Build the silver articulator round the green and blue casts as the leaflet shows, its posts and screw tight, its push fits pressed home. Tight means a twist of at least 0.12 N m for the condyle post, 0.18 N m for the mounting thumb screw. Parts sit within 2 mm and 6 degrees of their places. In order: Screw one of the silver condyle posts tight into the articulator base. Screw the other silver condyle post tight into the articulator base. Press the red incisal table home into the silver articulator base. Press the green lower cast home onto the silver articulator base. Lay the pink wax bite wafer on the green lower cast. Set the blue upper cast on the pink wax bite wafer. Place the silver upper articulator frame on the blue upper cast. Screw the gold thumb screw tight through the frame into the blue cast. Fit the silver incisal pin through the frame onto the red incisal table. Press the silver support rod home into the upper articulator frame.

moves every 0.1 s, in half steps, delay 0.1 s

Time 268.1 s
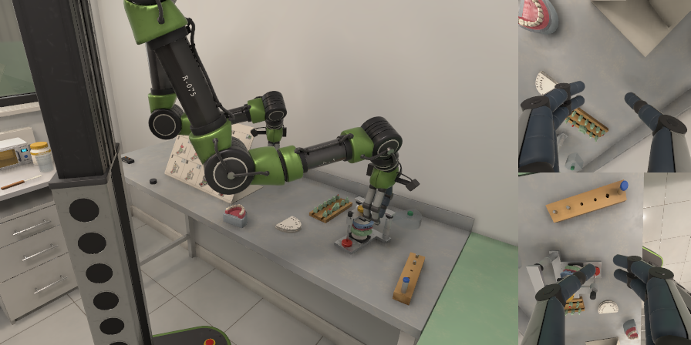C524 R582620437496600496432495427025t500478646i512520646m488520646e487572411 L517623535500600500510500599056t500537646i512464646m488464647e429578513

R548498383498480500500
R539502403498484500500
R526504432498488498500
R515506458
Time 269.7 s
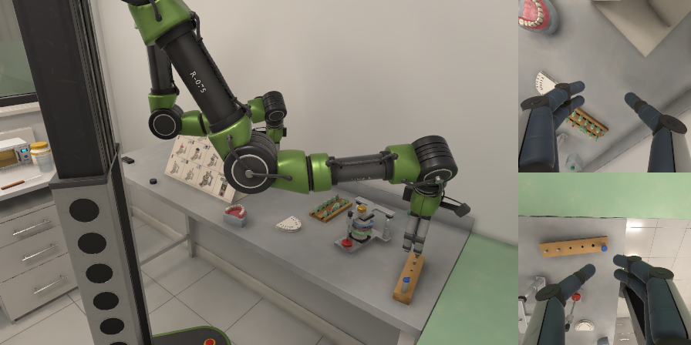C524 R594621411497600495445495417025t500478646i512520646m488520646e499567403 L517623535500600500510500599056t500537646i512464646m488464647e429578513

R496540500
R496556500
R498570500
R498576502
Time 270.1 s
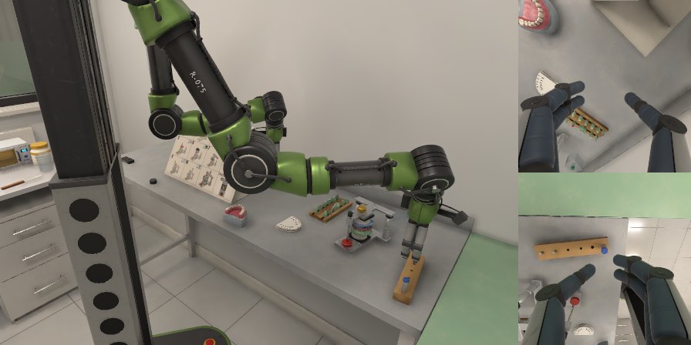C524 R593627411497600495445494417025t500478646i512520646m488520646e499567403 L517623535500600500510500599056t500537646i512464646m488464647e429578513

R498578502
R496578500
R496570500
R496558500
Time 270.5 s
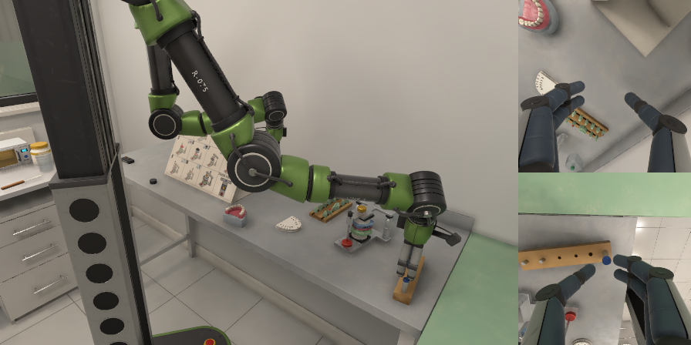C524 R593641411497600495445494417025t500478646i512520646m488520646e501566403 L517623535500600500510500599056t500537646i512464646m488464647e429578513

R498540500
R498524500
R498510500
hold
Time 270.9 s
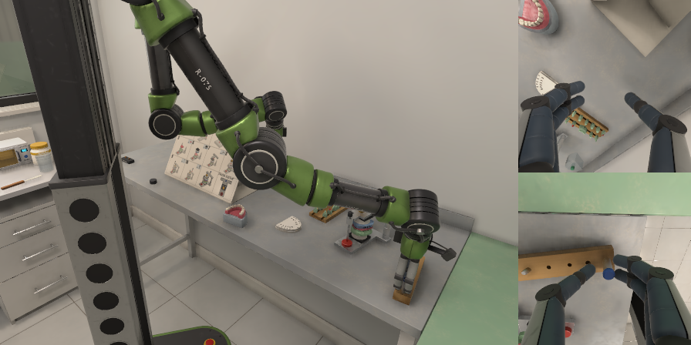C524 R593650411497600495445494417025t500478646i512520646m488520646e503565403 L517623535500600500510500599056t500537646i512464646m488464647e429578513

hold
hold
Rt500505500i500496500m500496500
Rm500495500
Rt500505500i500496500
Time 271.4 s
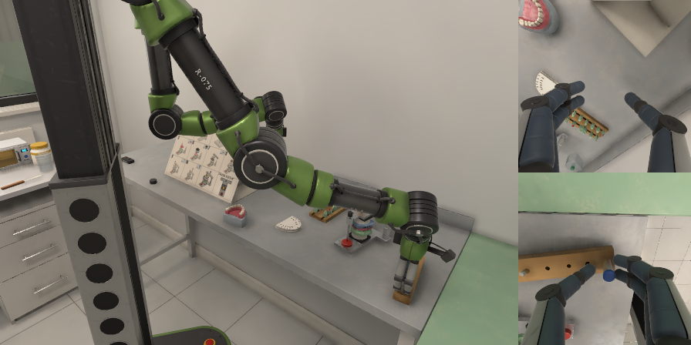C524 R593651411497600495445495417023t500479646i512520646m488520646e504565403 L517623535500600500510500599056t500537646i512464646m488464647e429578513

Rt500505500i500496500m500495500
Rt500505500i500496500m500495500
Rt500505500i500496500m500495500
Rt500505500i500495500m500495500
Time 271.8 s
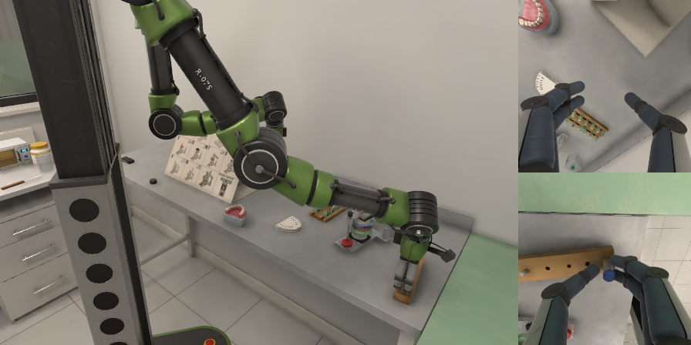C524 R593651411497600495445495417011t500486646i512515646m488514647e504565403 L517623535500600500510500599056t500537646i512464646m488464647e429578513

Rt500505500i500495500m500495500
Rt500506500i500495500m500495500
Rt500500499i500501500m500495500
Rt500503498i500497499m500499499
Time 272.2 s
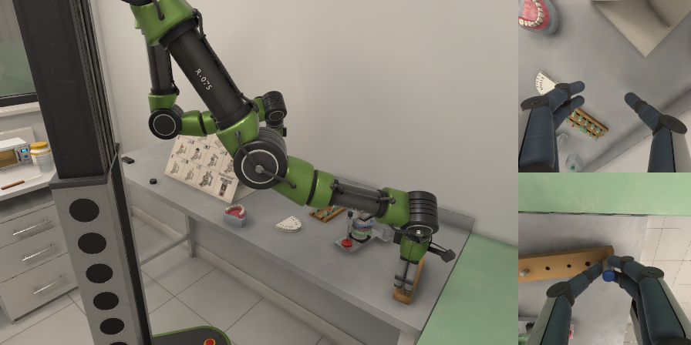C524 R593651411497600495445495417003t500490646i512512647m488509647e504565403 L517623535500600500510500599056t500537646i512464646m488464647e429578513

Rt500506497i500494498m500497498
Rt500506498i500495498m500499499
hold
R498498500
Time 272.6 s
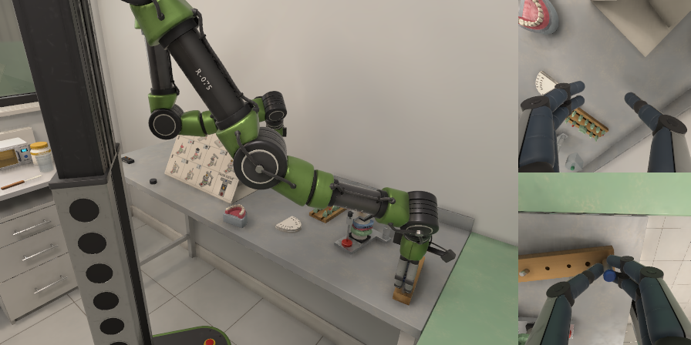C524 R593651411497600495445495417001t500491645i512511647m488508646e504565403 L517623535500600500510500599056t500537646i512464646m488464647e429578513

Rt500504499
Ri500495498m500498499
hold
Rt500504498
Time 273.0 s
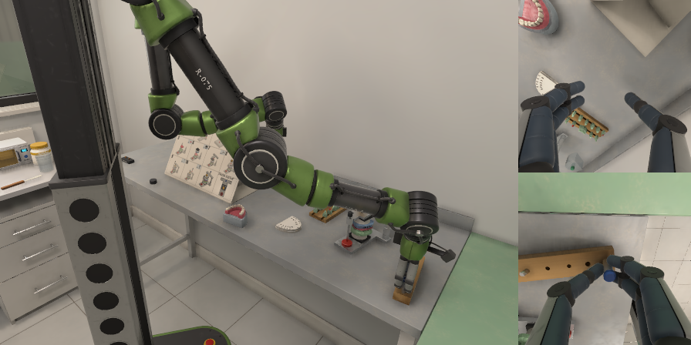C524 R593651411497600495445495417002t500491646i512512647m488508647e504565403 L517623535500600500510500599056t500537646i512464646m488464647e429578513

R498496500
R498492500
R498488500
R498482500
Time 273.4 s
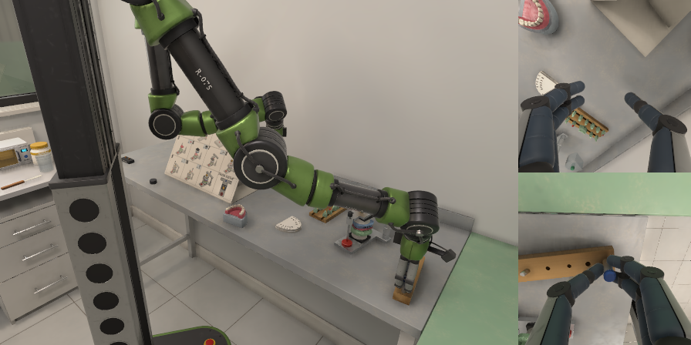C524 R593650411497600495445495417001t500491645i512512647m488508646e503565403 L517623535500600500510500599056t500537646i512464646m488464647e429578513

R496470500i500494498
R497458504500498500500
R496446521500496500500t500505498
R497440541500492500500
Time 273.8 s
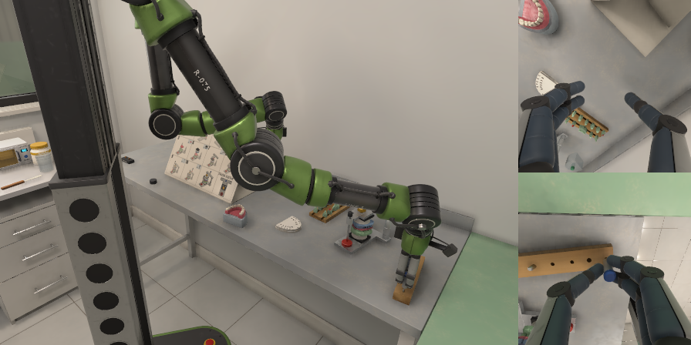C524 R593646411497600496445495417001t500491645i512511647m488508646e502566403 L517623535500600500510500599056t500537646i512464646m488464647e429578513

R498436571500486498500m500497499
R499438595498480498500
R498440617498476498500
R499444629498474498500
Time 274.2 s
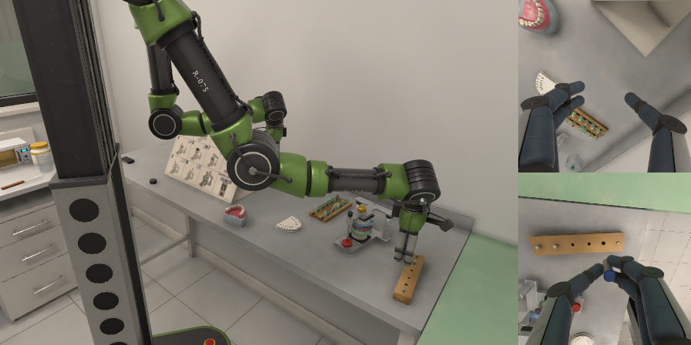C524 R593635421499600495451495413001t500491645i512511647m488507646e500567407 L517622535500600500510500599056t500537646i512464646m488464647e429578513

R498448637498472498500
R499454639498472498500
R497464641498472498500
R497476643498472500500
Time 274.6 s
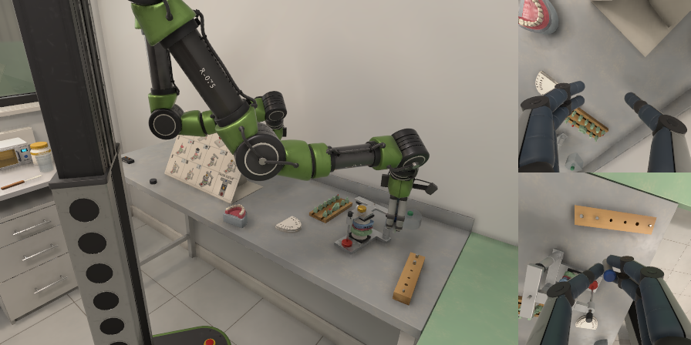C524 R594626445501600493466493406001t500491645i512511647m488507646e502565415 L517623535500600500510500599056t500537646i512464646m488464647e429578513

R499486641500472500500
R498494635500474498500
R498502615500478498500
R497506591500484498500
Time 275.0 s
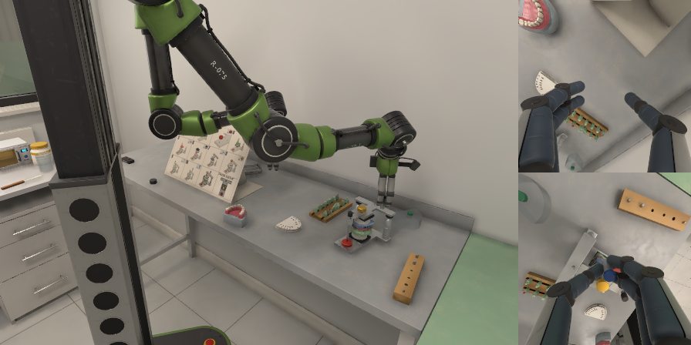C524 R593624470502600492482492402001t500491645i512511647m488507646e508559426 L517623535500600500510500599056t500537646i512464646m488464647e429578513

R499506557500490500500
R497504529500494500500
R497502510
hold
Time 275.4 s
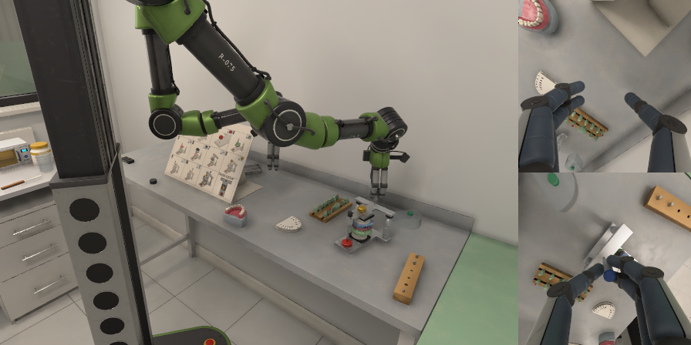C524 R593625482503600491490491401001t500491645i512511647m488507646e513554433 L517623535500600500510500599056t500537646i512464646m488464647e429578513

R498500498
hold
hold
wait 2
R498498496
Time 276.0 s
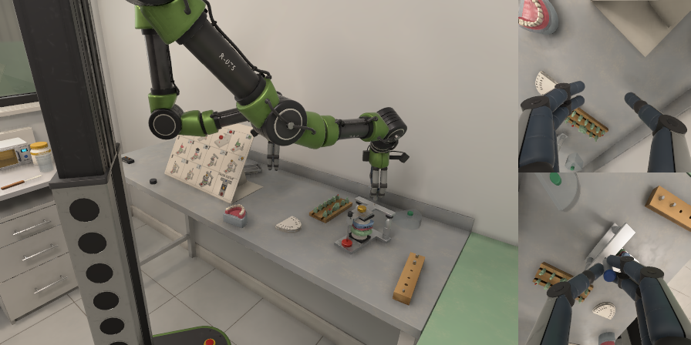C524 R593625483503600491490492401001t500491645i512511647m488507646e513554433 L517623535500600500510500599056t500537646i512464646m488464647e429578513

hold
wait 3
R498502498
R498504500
R498506500
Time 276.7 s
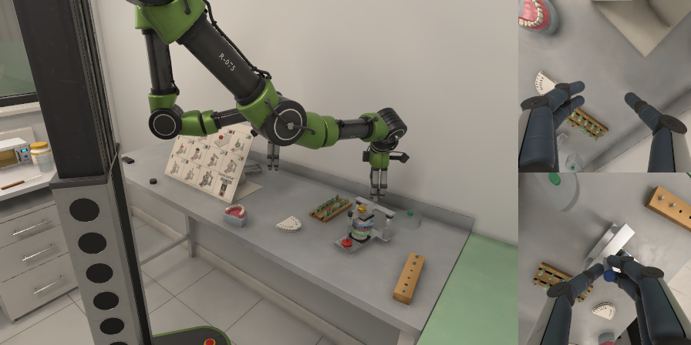C524 R593626482503600491490491401001t500491645i512511647m488507646e513554433 L517623535500600500510500599056t500537646i512464646m488464647e429578513

R498506500
R496508498
R496508498
R498506498i500493497m500498499
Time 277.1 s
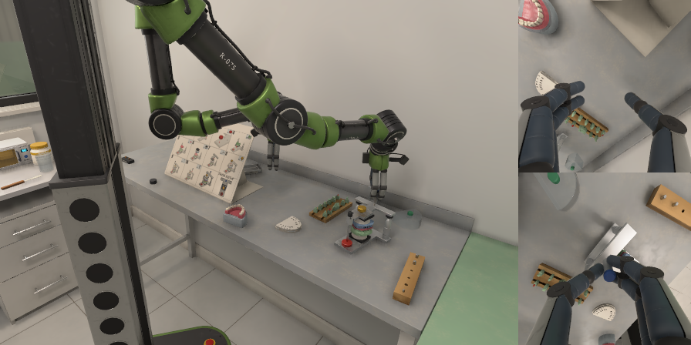C524 R593627483503600491490491401001t500491645i512511647m488507646e513553433 L517623535500600500510500599056t500537646i512464646m488464647e429578513

R498506498
R498504498
R498506498500500498500
R498504498
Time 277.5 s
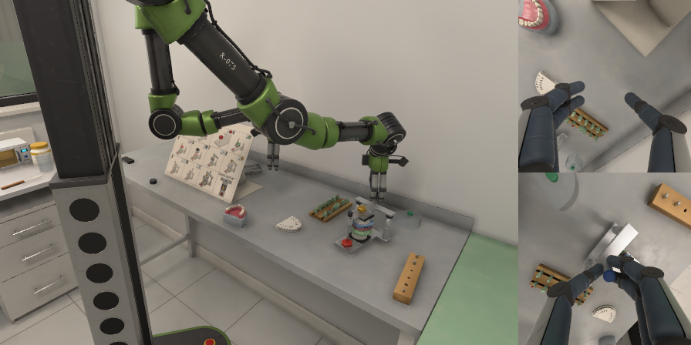C524 R593629482503600491490492401001t500491645i512511646m488507646e513553433 L517623535500600500510500599056t500537646i512464646m488464647e429578513

R498504498
R498504498
hold
hold
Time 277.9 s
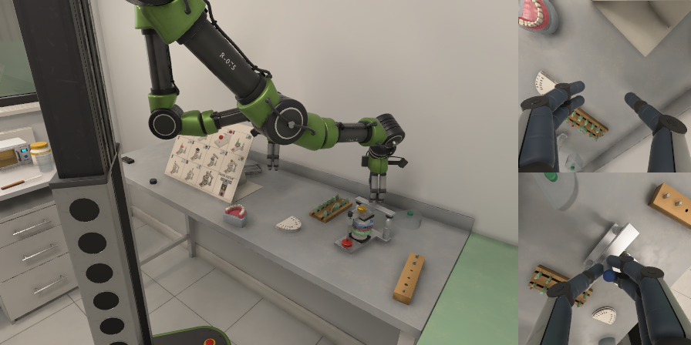C524 R593630482504600491490491401001t500491645i512511646m488507646e513553433 L517623535500600500510500599056t500537646i512464646m488464647e429578513

hold
Rt500503499i500495498
Rt500501500i500498500m500499500
R498500498t500499500i500501500m500501500
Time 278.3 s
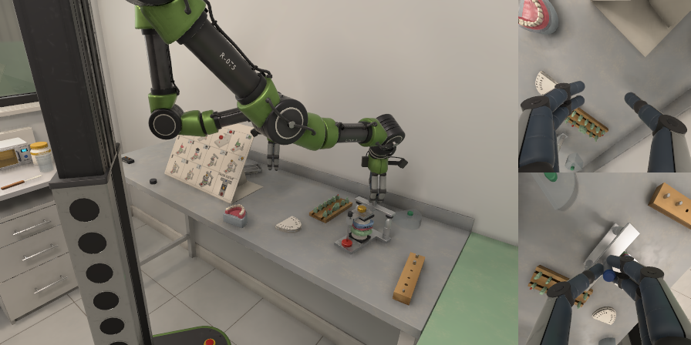C524 R593630482504600491490491401001t500491645i512511647m488507646e513553433 L517623535500600500510500599056t500537646i512464646m488464647e429578513

R498496498t500498500i500502500m500503500
R498484498t500497500i500503500m500504500
R498470498t500496500i500504500m500505500
R498456498t500494500i500506500m500508501
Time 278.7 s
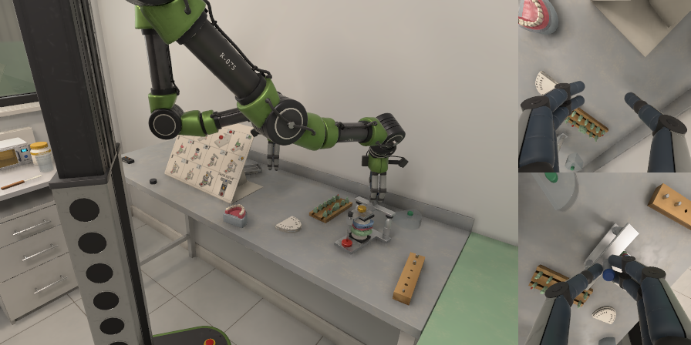C524 R594628482504600491490492401006t500488646i512514647m488510646e513553433 L517623535500600500510500599056t500537646i512464646m488464647e429578513

R496450497i500503500
R496456486504500503500t500496500i500501500
R497468474505500505500m500501500
R498486468507500507500
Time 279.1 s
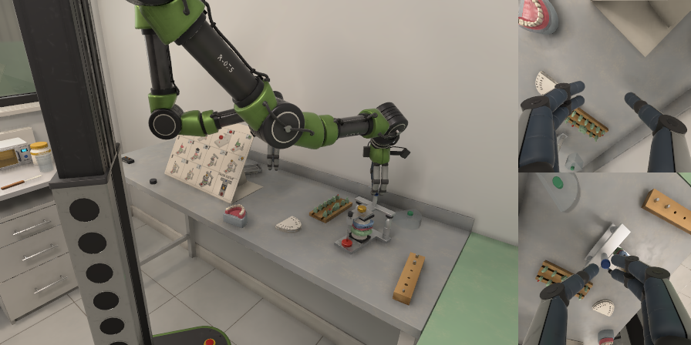C524 R593621481503600492490493401017t500483646i512517647m488516647e511555432 L517623535500600500510500599056t500537646i512464646m488464647e429578513

R496498470505500507500
R497502478
hold
hold
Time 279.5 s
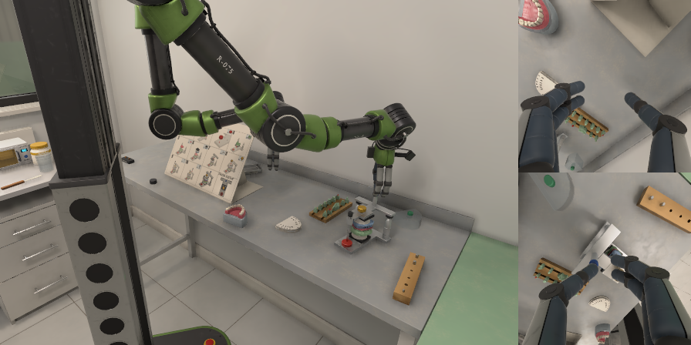C524 R593620477500600495491495401017t500482646i512517647m488516647e512556429 L517623535500600500510500599056t500537646i512464646m488464647e429578513

hold
R496500500
R498504500
R498510498
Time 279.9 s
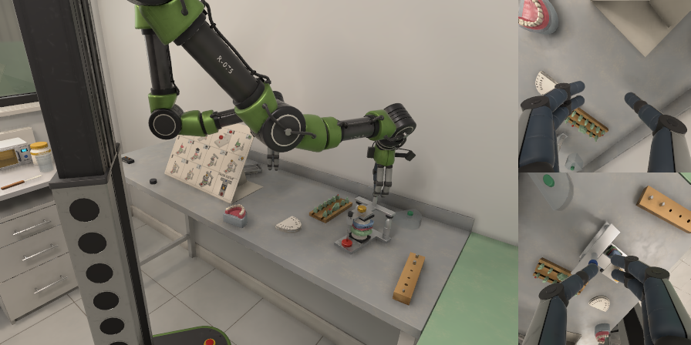C524 R593620477499600495491495401017t500482646i512517647m488516647e512556429 L517623535500600500510500599056t500537646i512464646m488464647e429578513

R498514498
R496516498
R494518497
hold
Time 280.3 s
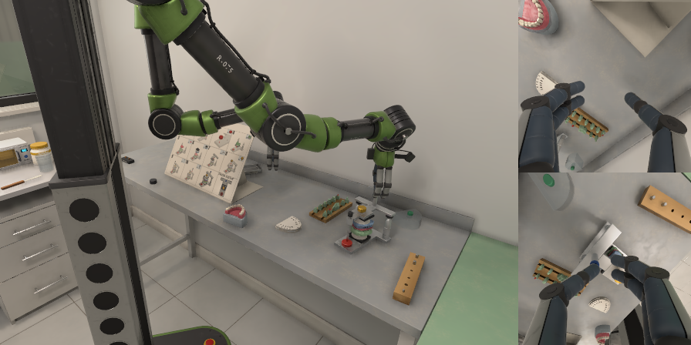C524 R593622477500600495491495401015t500485644i512517647m488516647e512555429 L516622535500600500510500599056t500537646i512464646m488464647e429577513

Rt500496502
R496516497t500495502
R494518497t500493503
R493518495
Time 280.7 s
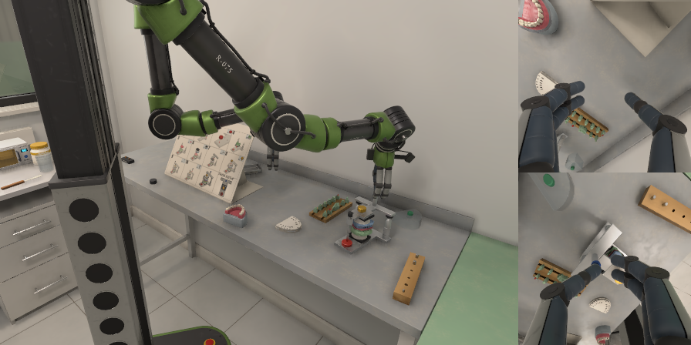C524 R593622477500600496491496401013t500487644i512517647m488516647e512555429 L516623535500600500510500599056t500537646i512464646m488464647e429578513

Rt500491504
hold
Rt500490504
Rt500489504
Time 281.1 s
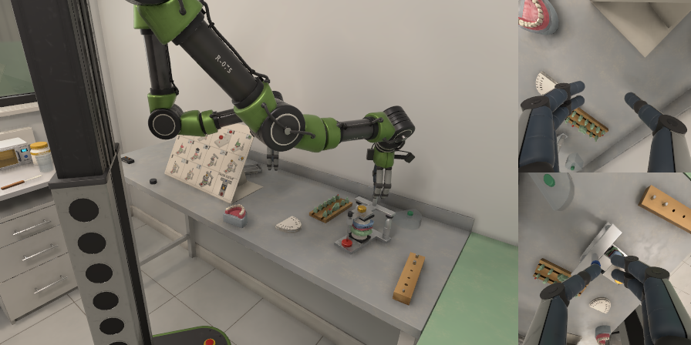C524 R593622477500600496491496401014t500486644i512517647m488516647e512555429 L516622535500600500510500599056t500537646i512464646m488464647e429578513

Rt500489504
Rt500490504
R500500498500500500500t500485503i500505500m500505500
R496502497t500475502i500513500m500514500
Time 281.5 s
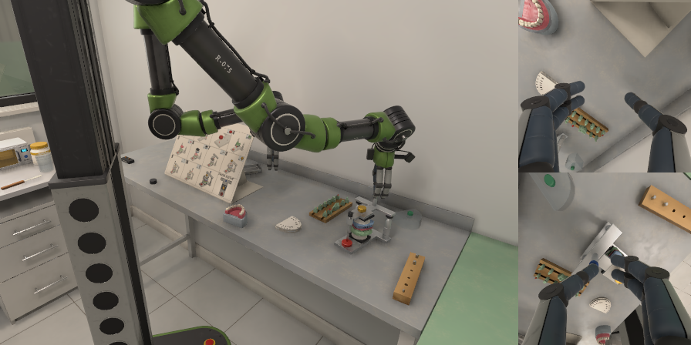C524 R593622477500600496491496401017t500483645i512517647m488516647e512555429 L516622535500600500510500599056t500537646i512464646m488464647e429578513

R491502495498500500500t500463500i500521500m500522500
R478488488t500466497i500522500m500523500
R463464480t500490498
R441450465t500504499
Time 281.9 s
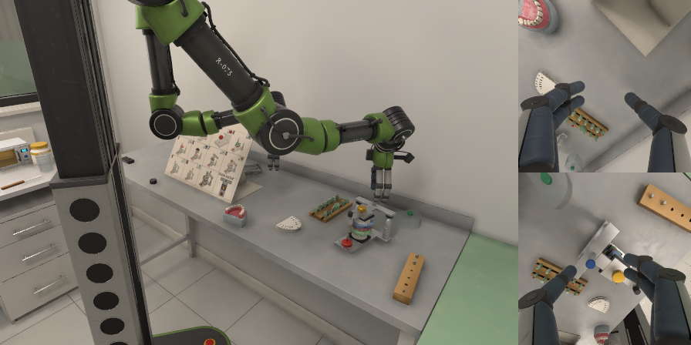C524 R592621476500600496491496401073t500447645i512537647m488538647e510557428 L517623535500600500510500599056t500537646i512464646m488464647e429578513

R424448453t500509500
R415454446t500506500
R419462447
R434472458
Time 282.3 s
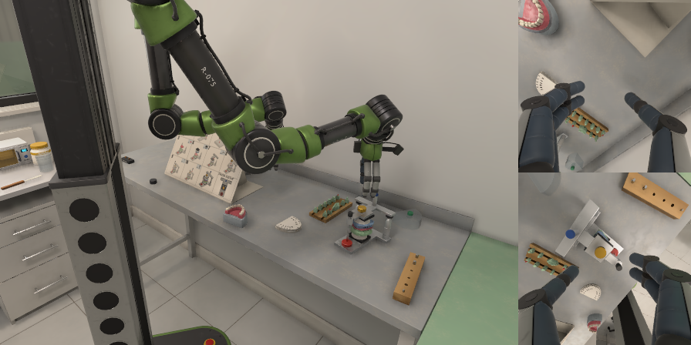C524 R579612468501600496491496401071t500455645i512543647m488543647e499566422 L516622535500600500510500599056t500537646i512464646m488464647e429578513

R454482471
R474490485
R489496493498500502500
hold
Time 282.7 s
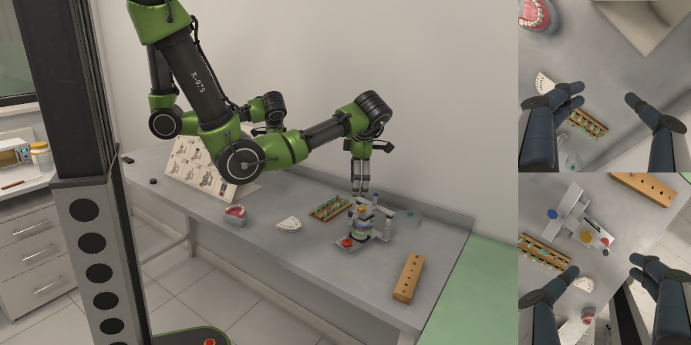C524 R572609463500600496491496401070t500455645i512543647m488543647e490570418 L517623535500600500510500599056t500537646i512464646m488464647e429578513

hold
hold
hold
hold
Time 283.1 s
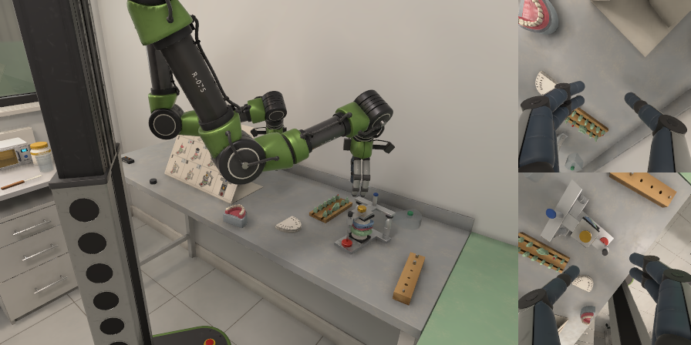C524 R572609463500600495491495401070t500455645i512543647m488543647e491570419 L517623535500600500510500599056t500537646i512464646m488464647e429578513

hold
hold
hold
hold
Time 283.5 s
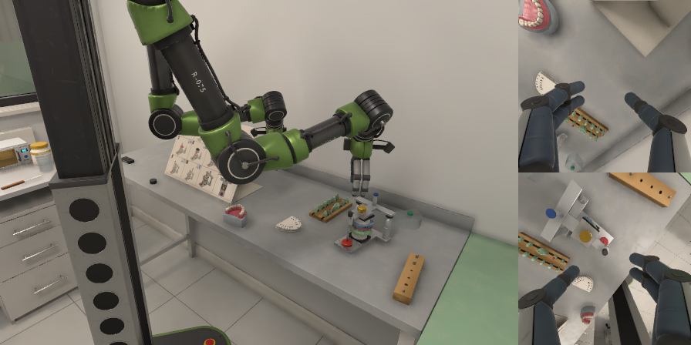C524 R572609463500600495491495401070t500455645i512543647m488543647e491570419 L517623535500600500510500599056t500537646i512464646m488464647e429578513

hold
hold
hold
hold
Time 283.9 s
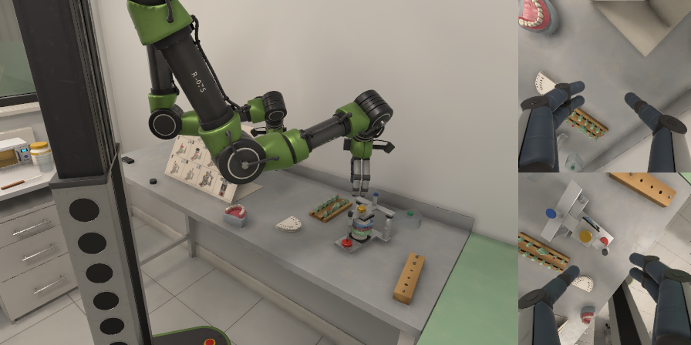C524 R572609463500600495491495401070t500455645i512543647m488543647e491570419 L517623535500600500510500599056t500537646i512464646m488464647e429578513

done
